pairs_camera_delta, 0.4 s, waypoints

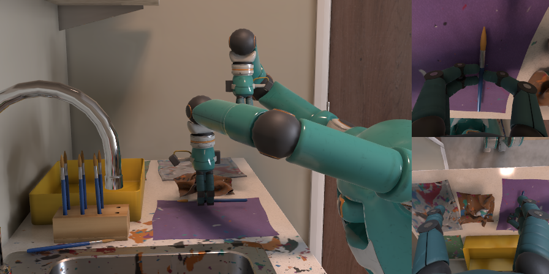R 102 -25 1407, 1 98 18, 11 18 -98, 126, tips 0 -75 146, 12 74 147, -12 74 147. L -3 166 1263, 3 98 19, -8 -19 98, 5, tips 0 13 130, 12 -9 131, -12 -9 131. Base. Camera 412, -1 -98 -18

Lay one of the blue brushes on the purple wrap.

R: position x=+0 y=+0 z=+0 rotation rx=+0.1 ry=+0.0 rz=+0.4 | L: position x=-1 y=+7 z=+1 rotation rx=+0.0 ry=+0.0 rz=-0.1 grip=-5 thumb thumb_x=+0 thumb_y=-3 thumb_z=-2 index index_x=+0 index_y=+2 index_z=-1 middle middle_x=+0 middle_y=+2 middle_z=-2 | base forward=+0 left=+0 turn_left=+0.0
